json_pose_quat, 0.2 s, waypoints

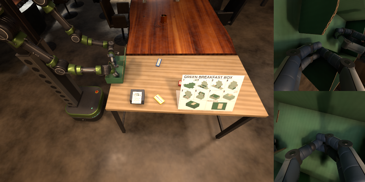R 595 -9 818, 31 27 -91, 39 -91 -14, 0, tips 0 -2 143, 12 2 144, -12 -3 141. L 550 96 833, 26 -70 -67, 3 -69 73, 0, tips 0 5 144, 12 -4 146, -12 -3 146. Base. Camera 938 -889 1817, -11 56 -82, 99 8 -7
{"right": {"position": [0.595, -0.009, 0.818], "rotation": [0.108, -0.960, -0.181, -0.184], "gripper": 0.000, "thumb": [0.000, -0.002, 0.143], "index": [0.012, 0.002, 0.144], "middle": [-0.012, -0.003, 0.141]}, "left": {"position": [0.550, 0.096, 0.833], "rotation": [0.390, 0.911, 0.067, 0.114], "gripper": 0.000, "thumb": [0.000, 0.005, 0.144], "index": [0.012, -0.004, 0.146], "middle": [-0.012, -0.003, 0.146]}, "base": [0.000, 0.000, 0.000]}

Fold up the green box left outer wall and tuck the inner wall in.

{"right": {"position": [0.588, -0.008, 0.806], "rotation": [0.107, -0.961, -0.182, -0.178], "thumb": [0.000, 0.017, 0.132], "index": [0.012, -0.011, 0.137], "middle": [-0.012, -0.014, 0.138]}, "left": {"position": [0.538, 0.076, 0.832], "rotation": [0.329, 0.943, 0.010, 0.056], "thumb": [0.000, 0.004, 0.144], "middle": [-0.012, -0.002, 0.146]}}
